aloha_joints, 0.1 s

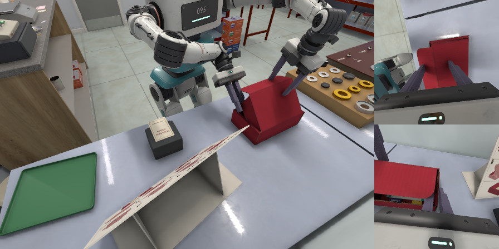R joints 92 15 -113 121 -144 98 124, 487 -68 108, 76 -15 -63, -21 -98 -1, 15. L joints 104 4 -110 45 120 -100 -62, 533 86 176, -26 5 -96, 95 -18 -27, 77. Torso joints 327. Base. Camera 792 -577 603, -55 41 -73, 62 78 -3
[1.807, 0.070, -1.926, 0.792, 2.098, -1.745, -1.090, 0.60, 1.608, 0.258, -1.964, 2.106, -2.506, 1.710, 2.169, 0.12, 0.327, 0.000, 0.000, 0.000]

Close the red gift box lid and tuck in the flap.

[1.810, 0.072, -1.925, 0.797, 2.098, -1.744, -1.088, 0.60, 1.631, 0.237, -1.976, 2.131, -2.479, 1.726, 2.207, 0.12, 0.326, 0.000, 0.000, 0.000]
